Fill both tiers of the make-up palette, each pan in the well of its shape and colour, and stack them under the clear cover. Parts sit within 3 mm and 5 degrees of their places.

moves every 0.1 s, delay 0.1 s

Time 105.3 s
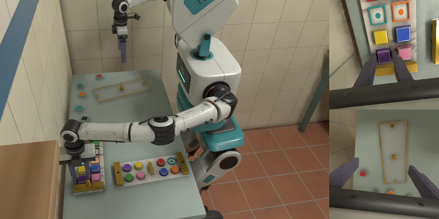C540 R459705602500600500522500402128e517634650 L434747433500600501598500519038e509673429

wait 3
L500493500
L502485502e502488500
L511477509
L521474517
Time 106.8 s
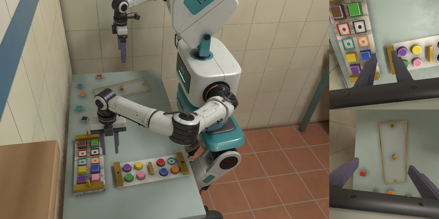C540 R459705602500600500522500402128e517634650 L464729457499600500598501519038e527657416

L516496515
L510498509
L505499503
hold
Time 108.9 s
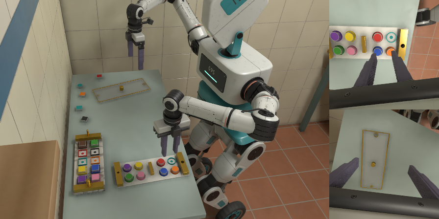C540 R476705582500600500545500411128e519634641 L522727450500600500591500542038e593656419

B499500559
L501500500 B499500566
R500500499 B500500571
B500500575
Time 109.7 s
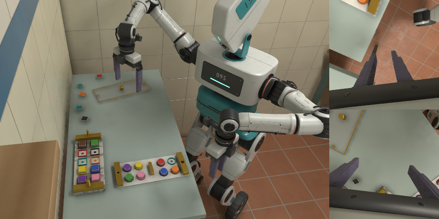C540 R473705528500600500578500437128e487634598 L569727427500600500565500576038e648656429

B500500571
B500500565
B500500558
B500500550
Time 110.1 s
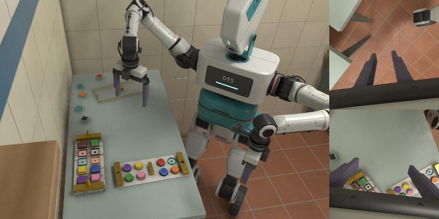C540 R479705502500600500589500455128e479634575 L595727423500600500548500588038e671656441

R500500501 L499500500 B500500541
B500500531
R499500501 B500500520
L499500500 B500500509
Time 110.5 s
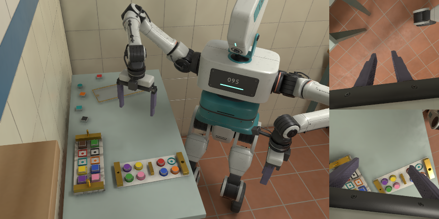C540 R485705489500600500594500466128e476634563 L610727424500600500537500593038e681656449

R499500501
hold
hold
L500500500
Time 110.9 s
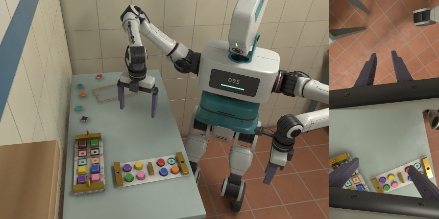C540 R485705489500600500594500466128e476635563 L610727424500600500536500593038e681656449

hold
hold
R494503504500502500460
R487506509499505500460
R476511516498510501460
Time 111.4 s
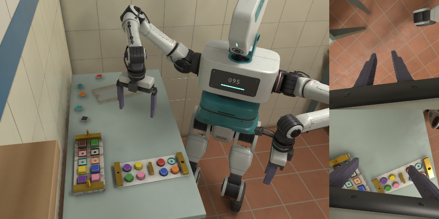C540 R483706490500600499593500463125e475637566 L610727424500600500536500593038e681656449

R467515522498513501460
R462517525498515501460
R460518527498516502460
R460518527499516502480e495530529
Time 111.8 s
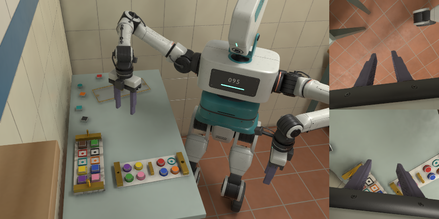C540 R467713501498600496583499444045e470651579 L610727424500600500536500593038e681656449

R460518527499516502500e502517526
R459518528499516503500e509504525
R459518528499516503500e512495522
R459518528499516503500
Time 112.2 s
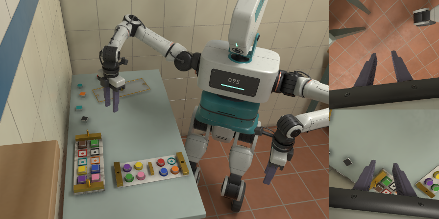C540 R450722513495600494567499426044e473655590 L610727424500600500536500593038e681656449

R459518528499516503500
R459518528499516503500
R459518528499516503500
R459518528499516503500
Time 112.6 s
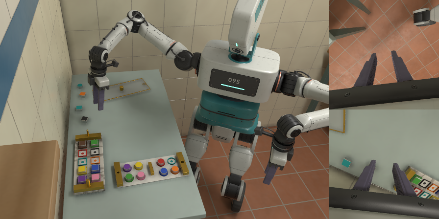C540 R433730526490599494547500412044e477653595 L610727424500600500536500593038e681656449

R459518528499516503500
R460518527499516503500
R462517526500515503500
R468515522500513502500
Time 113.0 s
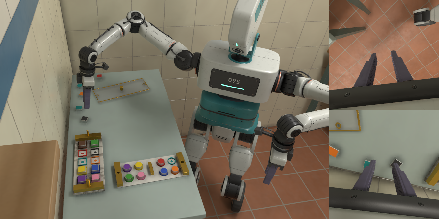C540 R416738539485599496525500403044e476655595 L610727424500600500536500593038e681656449

R475513518500510502500
R483510512500507502500
R490507507500504501500
hold
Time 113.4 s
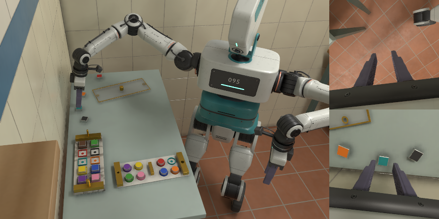C540 R408742545483599497513500401044e474657594 L610727424500600500536500593038e681656449

hold
hold
hold
R500509500500501501500
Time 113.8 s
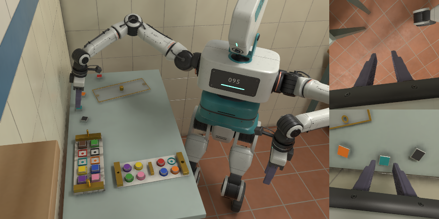C540 R407742545483599498513500401044e474657594 L610727424500600500536500593038e681656449

R501518500
R501518500
R500512500
R500506500
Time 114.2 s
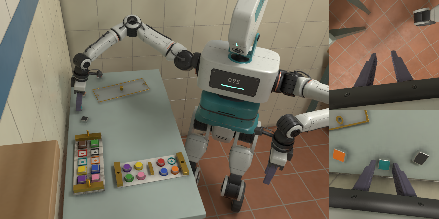C540 R408749545482598498512500401044e473658593 L610727424500600500536500593038e681656449

R500502500
hold
R500500500500500500475
hold
R500501500
hold
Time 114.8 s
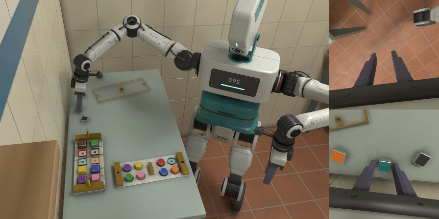C540 R408750545482598498512500401044e473659593 L610727424500600500536500593038e681656449

hold
hold
hold
hold
R500491499
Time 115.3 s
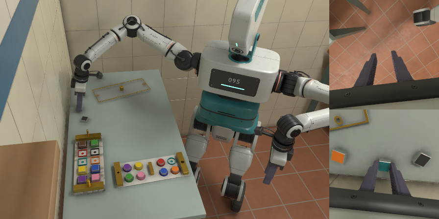C540 R408750545482598498512500401029e473659593 L610727424500600500536500593038e681656449

R501482496500498500500
R504475486500492500500
R506474475500487500500
R508479467500483500500
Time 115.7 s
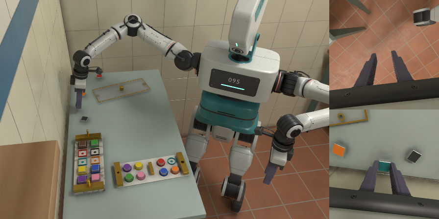C540 R409740539482598496523500403029e473658593 L610727424500600500536500593038e681656449

R509486465500482500500
R509490464500481500500
R510492464500481500500
R509494465500481500500
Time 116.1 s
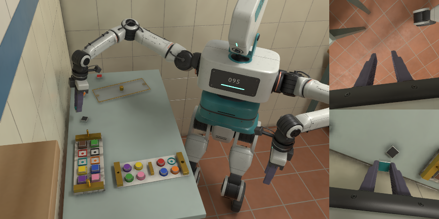C540 R413735523484598492550500413029e469663588 L610727424500600500536500593038e681656449

R509494464500481500500
R509494464500481500500
R509495464500481500500
R509496465499482500500
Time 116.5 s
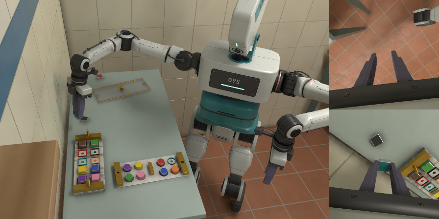C540 R417732507488598488573500431029e463678579 L610727424500600500536500593038e681656449

R509497465499482500500
R510496465500482500500
R510496464500482501500
R510496464500481501500
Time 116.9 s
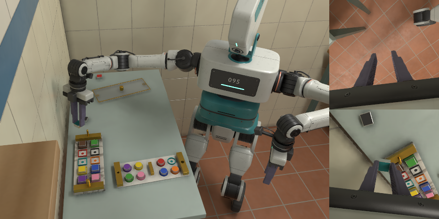C540 R420731492492598484589500454029e461694562 L610727424500600500536500593038e681656449

R510497465500481500500
R510498465500481500500
R510499465500481501500
R510500465500482501500
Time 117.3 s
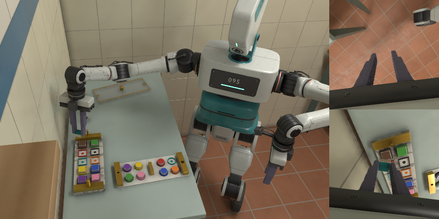C540 R424730476497598483598500482029e462697545 L610727424500600500536500593038e681656449

R510501465500482500500
R509505465499481500500
R509510467499482501500
R507518474499486501500
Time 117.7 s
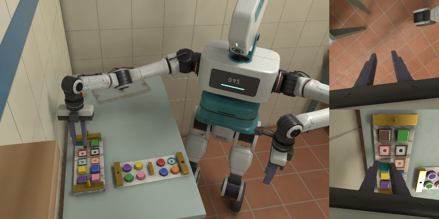C540 R428732461502598482600500510029e465695531 L610727424500600500536500593038e681656449

R504525483500491500500
R502523492500496500500
R501515497
R500506500
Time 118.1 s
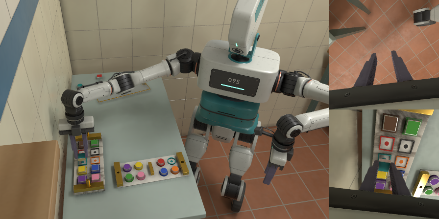C540 R430741456503598483598500518029e467698528 L610727424500600500536500593038e681656449

hold
hold
R499505500
R499509500
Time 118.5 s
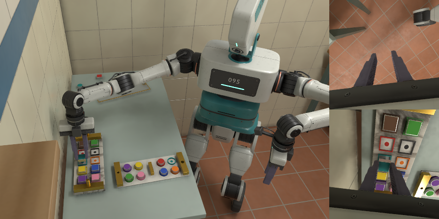C540 R429742456503598483598500518029e467698528 L610727424500600500536500593038e681656449

R500510500
R500508500
R500506500
R500505500
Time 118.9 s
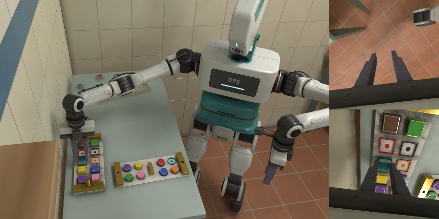C540 R429746456503598483598500518029e467700528 L610727424500600500536500593038e681656449

hold
hold
hold
R500501500500500499510
R500501500500500499509
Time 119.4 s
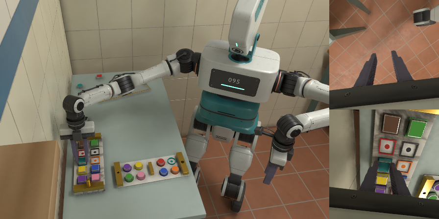C540 R429746456504598482598500518029e467700528 L610727424500600500536500593038e681656449

hold
hold
hold
hold
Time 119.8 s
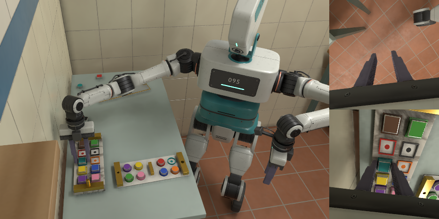C540 R429747456504598482598499518038e467700528 L610727424500600500536500593038e681656449

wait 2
R500491500
R500482502
R498471510
R495465520500501500506
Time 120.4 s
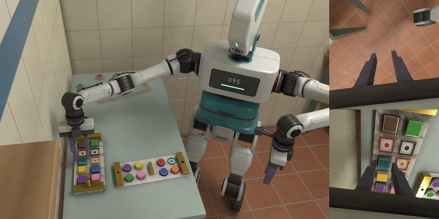C540 R429739458504598483598500518038e466698529 L610727424500600500536500593038e681656449

R492471534500503500500
R490483545500504500500
R489493551500504500500
R488499552500504500500
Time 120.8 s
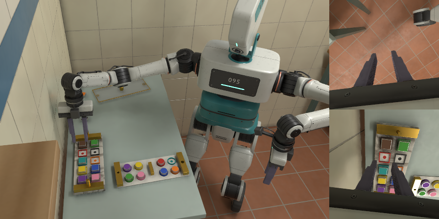C540 R425731476502598482599500513044e462697545 L610727424500600500536500593038e681656449

R488502553501504499500
R489503552501504499500e497483555
R489504552500504499500
R489504552500504500500
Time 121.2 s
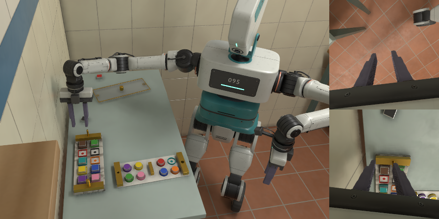C540 R421732499501598482600500507044e461689570 L610727424500600500536500593038e681656449

R489504551500504500500e513434551
R490504552500504500500
R488505553500505499500
R488506553500505499500
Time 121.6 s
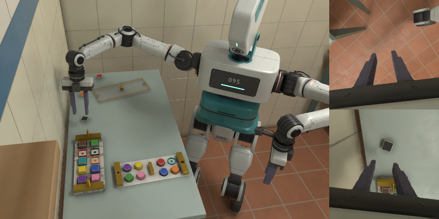C540 R417734522500598482600500500044e469665588 L610727424500600500536500593038e681656449

R488507552500504500500
R489507552501504500500
R489507552501504500500
R489508552501504500500
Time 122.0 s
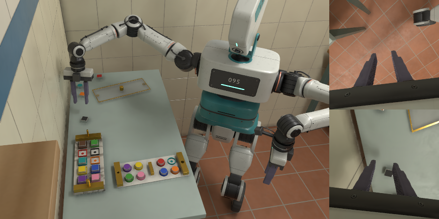C540 R412737545499598482600500494044e475658597 L610727424500600500536500593038e681656449

R489508551501504500500
R489507549501504500500
R490507543500504500500
R492506535500503500500
